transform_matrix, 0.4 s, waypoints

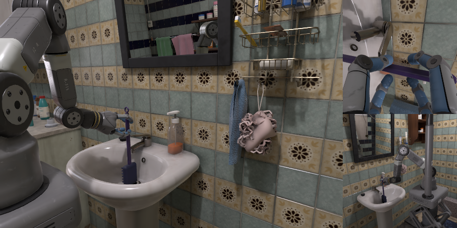R 461 176 931, 94 -2 -34, 23 -71 66, 34, tips 0 -23 123, 25 0 123, 0 25 123, -25 0 123. Camera -69 -442 1142, 78 59 -21, 60 -80 -2
matrix: 0.258 0.225 0.939 0.461 0.701 -0.713 -0.022 0.176 0.665 0.664 -0.342 0.931; gripper: 0.034; thumb: 0.000 -0.023 0.123; index: 0.025 0.000 0.123; middle: 0.000 0.025 0.123; ring: -0.025 0.000 0.123

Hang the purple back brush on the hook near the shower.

matrix: 0.258 0.227 0.939 0.462 0.702 -0.712 -0.021 0.176 0.664 0.665 -0.343 0.929; gripper: 0.019; thumb: 0.000 -0.015 0.123; index: 0.016 0.000 0.123; middle: 0.000 0.016 0.123; ring: -0.016 0.000 0.123
